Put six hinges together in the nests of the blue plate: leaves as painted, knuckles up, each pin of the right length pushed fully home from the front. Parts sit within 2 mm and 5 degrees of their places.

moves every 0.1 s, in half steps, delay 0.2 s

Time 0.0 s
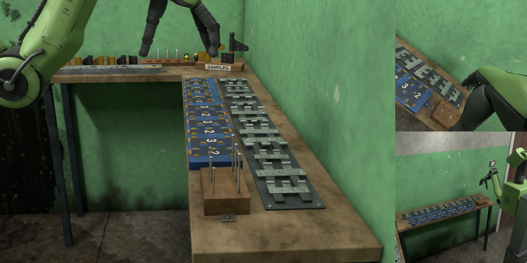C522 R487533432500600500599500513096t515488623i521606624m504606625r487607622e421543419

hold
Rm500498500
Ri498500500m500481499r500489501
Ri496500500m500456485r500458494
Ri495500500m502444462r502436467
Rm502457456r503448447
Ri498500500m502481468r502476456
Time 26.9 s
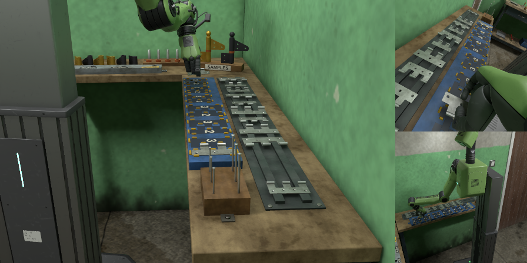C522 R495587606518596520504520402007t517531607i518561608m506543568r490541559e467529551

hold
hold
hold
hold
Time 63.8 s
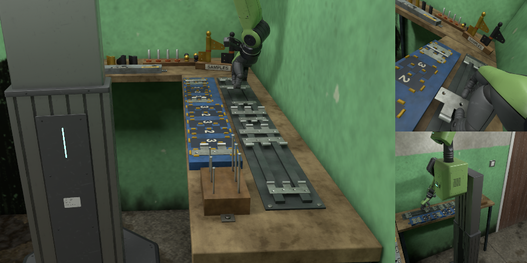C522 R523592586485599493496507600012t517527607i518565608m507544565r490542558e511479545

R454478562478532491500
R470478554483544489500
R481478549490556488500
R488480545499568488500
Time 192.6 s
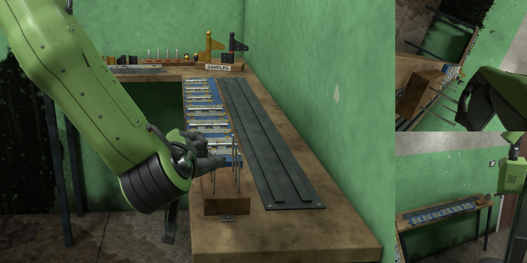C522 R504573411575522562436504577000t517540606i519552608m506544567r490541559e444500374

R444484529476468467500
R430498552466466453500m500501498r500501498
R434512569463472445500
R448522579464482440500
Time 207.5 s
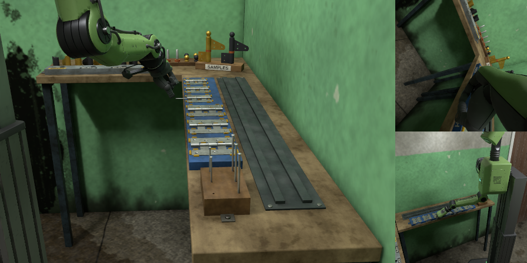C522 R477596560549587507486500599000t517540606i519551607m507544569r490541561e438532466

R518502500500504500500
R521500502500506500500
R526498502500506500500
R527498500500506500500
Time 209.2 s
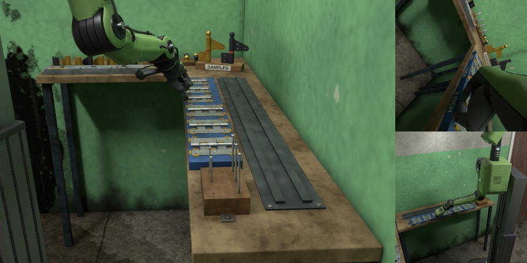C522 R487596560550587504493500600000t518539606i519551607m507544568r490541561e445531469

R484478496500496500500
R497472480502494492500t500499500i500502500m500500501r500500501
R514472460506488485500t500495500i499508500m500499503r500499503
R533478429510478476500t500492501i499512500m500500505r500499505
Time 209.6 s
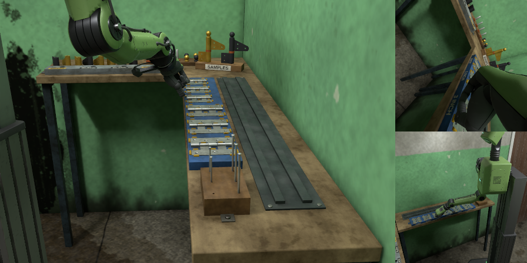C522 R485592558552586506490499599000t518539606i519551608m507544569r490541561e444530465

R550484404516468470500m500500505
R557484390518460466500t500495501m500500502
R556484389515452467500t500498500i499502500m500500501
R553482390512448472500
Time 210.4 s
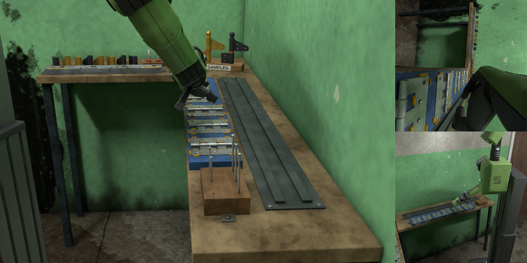C522 R506582517560557557433497574008t518531606i518564608m507543574r490540566e472500428

R549468393503460486500
R545466393505466487500
R537466391505472487500
R527468388507478486500
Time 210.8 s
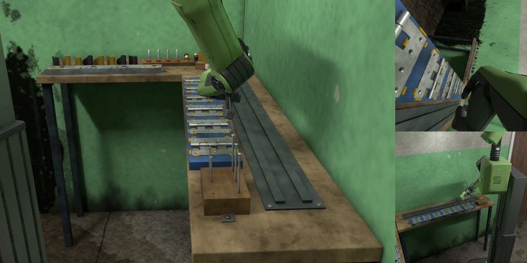C522 R516575494545549575413504550008t518531606i518564608m507543574r490540566e482487427

R518470388509484487500
R504476394511490488500
R493482406511496488500
R488490428509500491500
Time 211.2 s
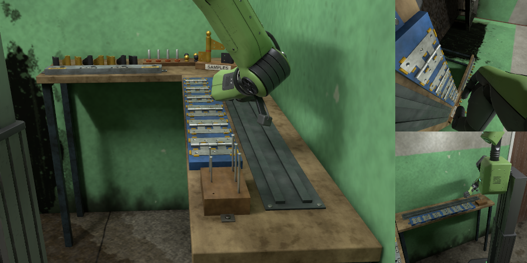C522 R519568470538541583408510538008t518531606i518564608m507543574r490540566e482485425

R487494451507502495500
R493498474
R497500492501500498500
hold
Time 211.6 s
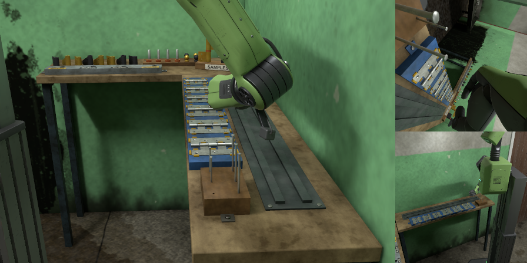C522 R517566458540534585409512539008t518531606i518564608m507543574r490540566e478488423

hold
hold
hold
B498500496
B491500482
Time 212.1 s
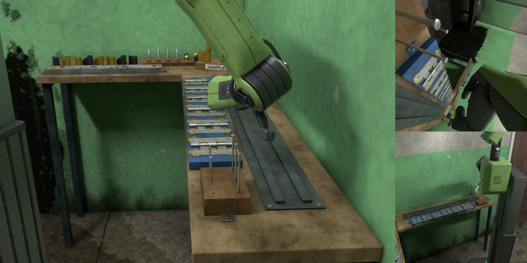C522 R517566458540534585409513538008t518531606i518564608m507543574r490540566e478488423

B483501464
R497500492 B475501447
B471502438
R496500491 B470502437
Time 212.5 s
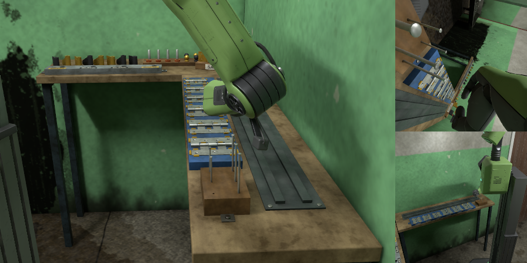C522 R514566440548535581412513547008t518531606i518564608m507543574r490540566e471488408

B473502443
R501498507500500500500 B479501456
B487501474
hold
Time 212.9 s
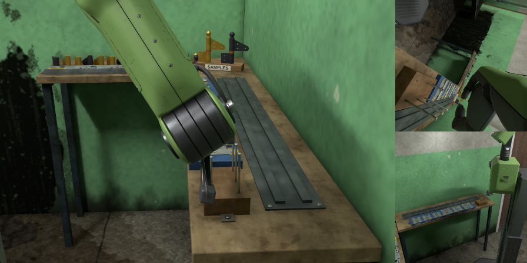C522 R500566405561534572422512561008t518531606i518564608m507543574r490540566e454488383

R505500507
hold
R501500503
hold
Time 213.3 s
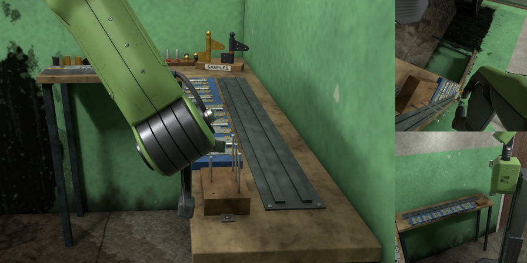C522 R500566404562534571423512562008t518531606i518564608m507543574r490540566e453488380

hold
hold
hold
R499508506503504499500
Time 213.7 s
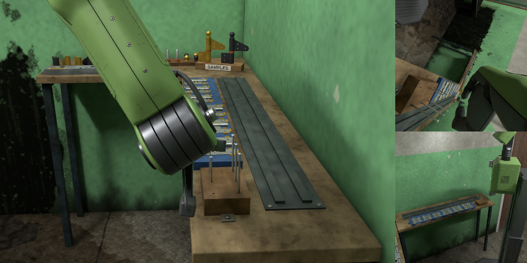C522 R500566403562534571423512562008t518531606i518564608m507543574r490540566e453488381

R494518511505508498500
R491526518508512497500
R489534526509514496500
R489540535511516497500
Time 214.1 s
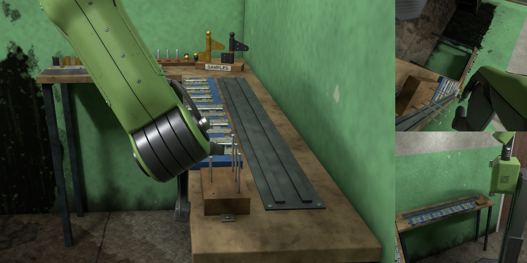C522 R499569406566531568426511567008t518531606i518564608m507543574r490540566e450492382

R489544539512518499500
R493540539512516499500
R498532535509512500500
R502522526504508500500
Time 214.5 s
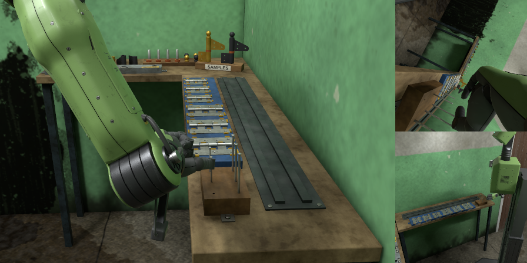C522 R497578413575524562435506576008t518531606i518564608m507543574r490540566e445502387

R506514519503506499500
R513510518503506499500
R518508518
R518504516500504500500
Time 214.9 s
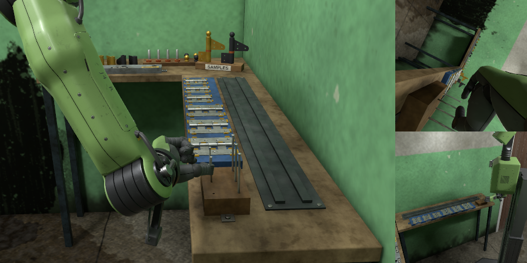C522 R499582419579522558440504580008t518531606i518564608m507543574r490540566e444507391

R518500514
R515500510
R510500507
hold
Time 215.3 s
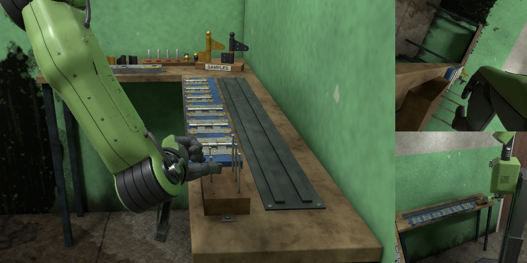C522 R503582421579522557441504581008t518531606i518564608m507543574r490540566e446507393

hold
Rt500504500i500496500
Rt500505500i501495500
R500500500
Ri501495500
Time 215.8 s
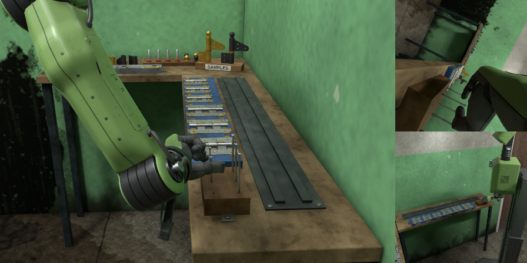C522 R503582422580522557441504581006t518532606i518562608m507543574r490540566e446507393

Ri500495500
Rt500501500i500495500
Rt500502500i500495500
Rt500503500i501496500
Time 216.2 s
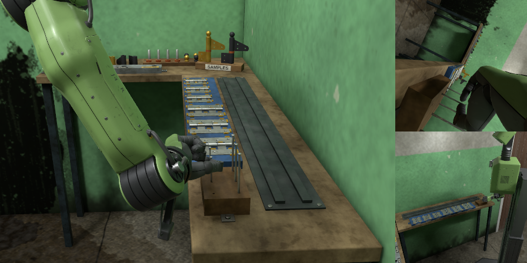C522 R503582421580522557441504581000t518536606i519556608m507543574r490540566e446507393

Rt500503500
Rt500504500
Rt500504500
Rt500500499
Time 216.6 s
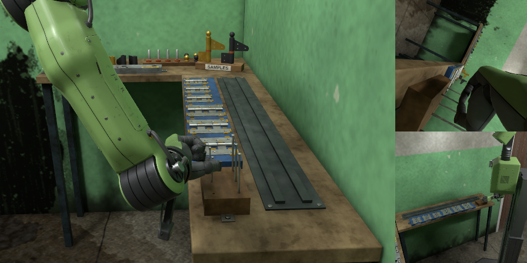C522 R503582421580522557441504581000t518538606i520552608m507543574r490540566e446507393

Rt501503497i501494496m500500499r500500499
Rt501508495i501490494m500500497r500500497
Rt502512493i502489492
R500498500t501512493m500500497r500500497
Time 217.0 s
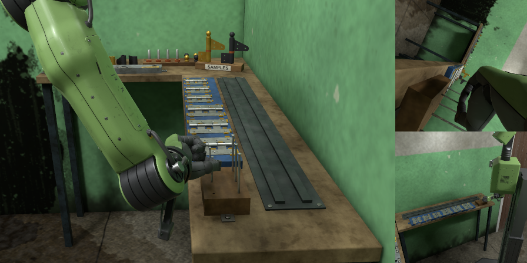C522 R503582421580522557441504581000t518539606i520551608m507543574r490540565e446507393

R500494500500498500500i501488492m500500497r500500497
R500486500500494500500m500500497
R500476500500490500500m500500497r500500497
R501470498500486500500
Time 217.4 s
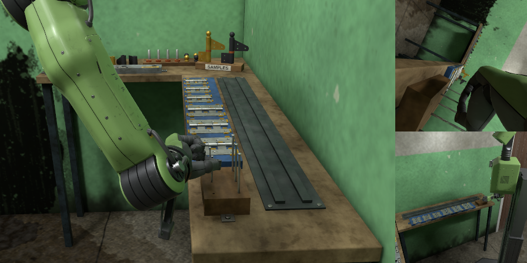C522 R503581422579522558440503580000t517539606i519551608m507543569r490541561e446506392

R501464498500484500500m500500497r500501497
R497462501500482500500
R480464508499478497500m500500497r500501498
R463470519497476494500
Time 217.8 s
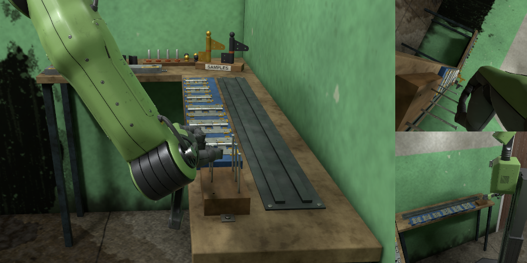C522 R503574422572522566432504573000t517539606i519551608m507543566r490541558e449500387

R450484553488474480500m500501498r499501499
R446498587479474462500
R460510610473480448500
R483518615467488438500
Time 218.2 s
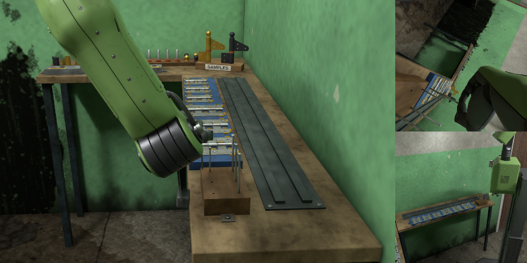C522 R494570430562520576421516559000t517539606i519551608m507544564r490542557e450489380

R498520607461494432500
R503518594456496432500
R499516576451498434500
R494518560447500438500
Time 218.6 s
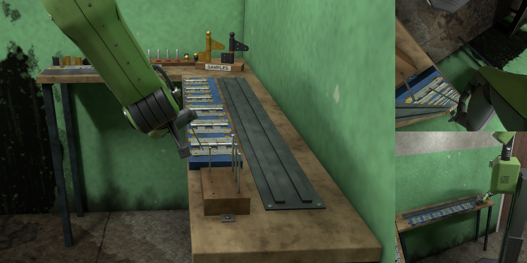C522 R491573454563510577437565543000t517539606i519551608m507544563r489542556e448489379

R485522546445500449500
R477528540446498461500
R471532539447498472500
R470534541450496483500
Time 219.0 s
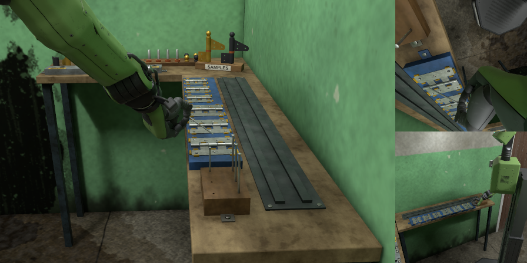C522 R489578467567512573472595510000t517539606i519551608m507544563r489542556e434502383

R470532545456494493500
R472528549462492500500
R479520545471492503500
R483512536479494505500
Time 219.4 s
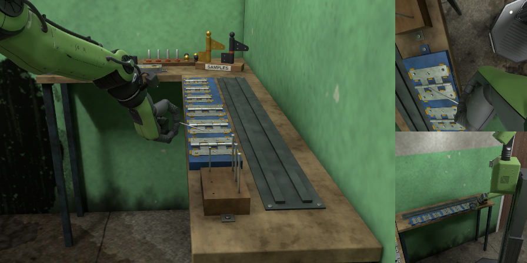C522 R483585477566530569483595475000t517539606i519551608m507544563r489542556e421517397

R490506519489496503500
R496502507
hold
hold
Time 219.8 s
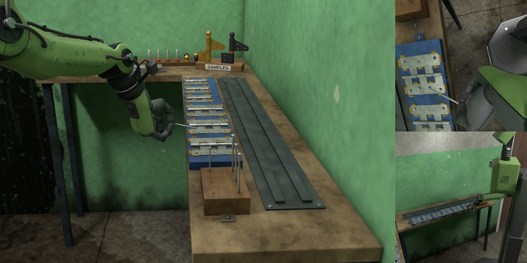C522 R480588483562540567482591462000t517539606i519551608m507544563r489542556e419522404

hold
hold
R501502498
hold
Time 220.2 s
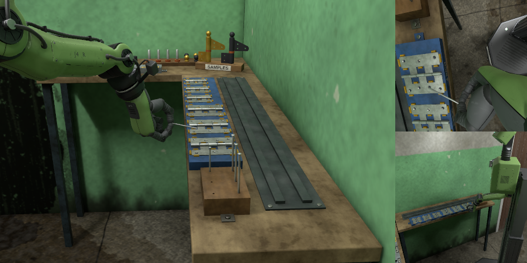C522 R480588483562540567482591463000t517539606i519551608m507544563r489542556e419522404

R501500498
hold
hold
B500500501
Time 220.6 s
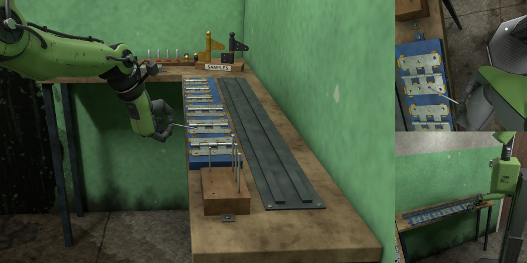C522 R481588483563540567482591463000t517539606i519551608m507544563r489542556e419522404

B505500507
B514500519
B524501530
R504502509 B533501537
B541501545
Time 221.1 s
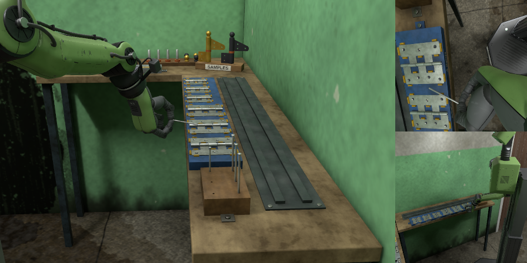C522 R481588495557540572485591462000t517539606i519551608m507544563r489542556e425522412

R500502504 B547501554
B551502562
B552502567
B552502569
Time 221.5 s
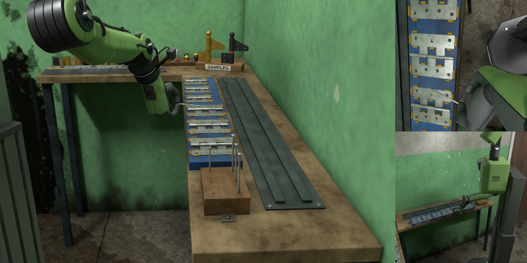C522 R481588532544540581492591459000t517539606i519551608m507544563r489542556e441522441

B551502567
R497498501 B547502563
B541501556
R497498496 B534500546
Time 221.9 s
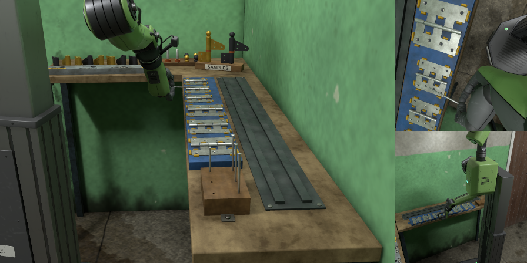C522 R473588575526540588501591458000t517539606i519551608m507544563r489542556e453522476

R499498493 B525500535
R501498494500500500500 B515500523
B506499510
R501498494
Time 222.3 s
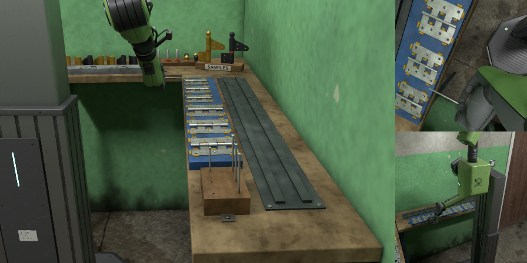C522 R465588595516541590505591458000t517539606i519551608m507544563r489542556e456522495

hold
hold
hold
hold
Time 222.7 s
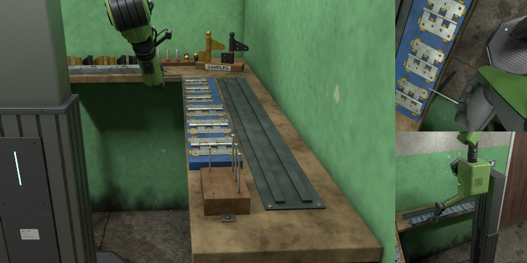C522 R465588594516540590505591459000t517539606i519551608m507544563r489542556e456522495

hold
hold
hold
R500506491497500501500 B500500500
